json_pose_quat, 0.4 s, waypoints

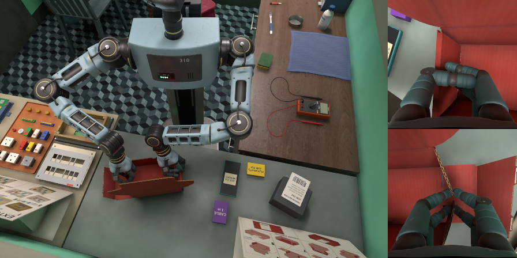R 456 -218 840, 31 4 -95, 13 -99 0, 0, tips 18 -7 131, 19 8 131, -19 6 129, -19 -8 129. L 430 -8 844, 36 29 -89, 22 -95 -22, 0, tips 19 -4 119, 19 20 84, -19 -26 133, -19 4 124. Base. Camera 748 105 1834, -47 -4 -88, -3 100 -3
{"right": {"position": [0.456, -0.218, 0.840], "rotation": [0.012, -0.985, -0.063, -0.158], "gripper": 0.000, "thumb": [0.018, -0.007, 0.131], "index": [0.019, 0.008, 0.131], "middle": [-0.019, 0.006, 0.129], "ring": [-0.019, -0.008, 0.129]}, "left": {"position": [0.430, -0.008, 0.844], "rotation": [0.132, -0.967, -0.086, -0.198], "gripper": 0.000, "thumb": [0.019, -0.004, 0.119], "index": [0.019, 0.020, 0.084], "middle": [-0.019, -0.026, 0.133], "ring": [-0.019, 0.004, 0.124]}, "base": [0.000, 0.000, 0.000]}

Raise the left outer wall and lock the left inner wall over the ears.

{"right": {"position": [0.456, -0.216, 0.838], "rotation": [0.011, -0.985, -0.063, -0.158], "thumb": [0.018, 0.002, 0.127], "index": [0.019, -0.003, 0.126], "middle": [-0.019, -0.008, 0.122], "ring": [-0.019, 0.008, 0.121]}, "left": {"position": [0.431, -0.005, 0.846], "rotation": [0.047, -0.972, -0.109, -0.201], "thumb": [0.019, -0.017, 0.110], "index": [0.019, 0.021, 0.084], "middle": [-0.019, 0.001, 0.124], "ring": [-0.019, -0.008, 0.117]}}
